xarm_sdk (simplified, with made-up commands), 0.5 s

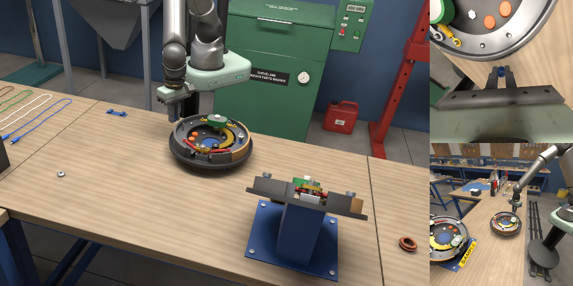R 341 -342 874, 1 0 -100, 17 -98 0, 15. Base. Camera 1275 -892 1507, -65 51 -56, 58 81 7
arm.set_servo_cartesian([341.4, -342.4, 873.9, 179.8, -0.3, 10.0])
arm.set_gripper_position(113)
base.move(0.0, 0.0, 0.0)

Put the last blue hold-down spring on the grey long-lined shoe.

arm.set_servo_cartesian([406.8, -348.2, 916.1, 179.8, -0.2, 22.4])
arm.set_gripper_position(4)
base.move(0.2, 0.1, 0.0)
